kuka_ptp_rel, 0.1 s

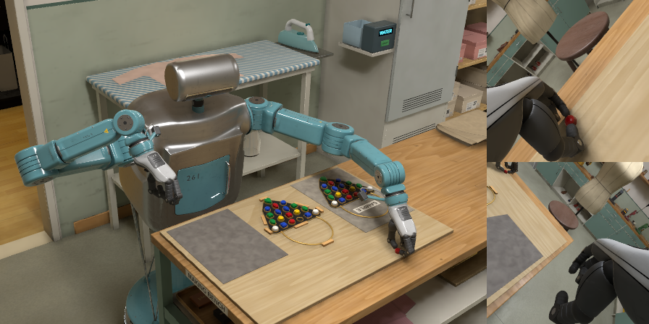R joints 145 76 -88 129 97 -87 44, 450 -288 1027, 0 0 -100, 98 19 0, 21, tips 17 21 107, 17 72 108, 6 44 74. L joints 102 29 -78 48 75 -57 9, 774 267 832, 0 0 -100, -98 20 0, 8, tips 17 -29 107, 18 -61 108, 6 -43 74. Torso joints 139. Base. Camera 1648 -902 1842, -72 52 -46, 58 82 1

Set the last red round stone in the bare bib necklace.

R: GRIP(21.3)
L: GRIP(2.5)
L: SET_thumb({thumb_x -1.0, thumb_y -2.0, thumb_z 0.0})
L: SET_index({index_x 0.1, index_y 1.4, index_z 0.1})
